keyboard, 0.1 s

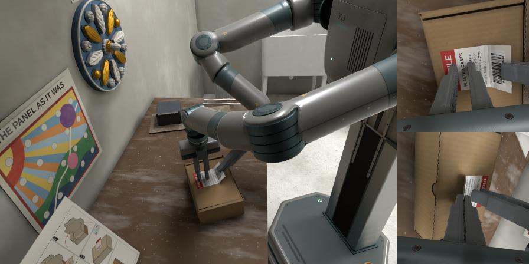R 12 718 712, -69 70 -17, -68 -71 -16, 0. L -58 734 697, 0 100 0, 97 0 23, 17. Base. Camera 820, -6 61 79, 99 10 0

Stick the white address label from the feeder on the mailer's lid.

R> z24
